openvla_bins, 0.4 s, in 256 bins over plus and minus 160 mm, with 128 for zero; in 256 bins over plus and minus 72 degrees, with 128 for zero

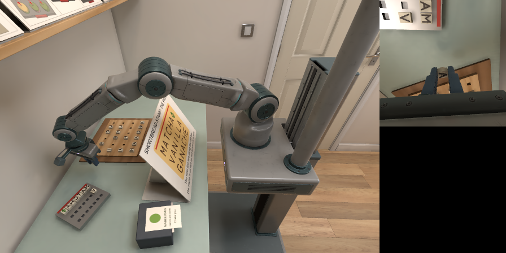R -407 149 825, 2 64 77, -95 -23 21, 19. Base. Camera 710, -3 -77 -64

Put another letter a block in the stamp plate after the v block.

135 180 76 128 135 132 21 128 128 128
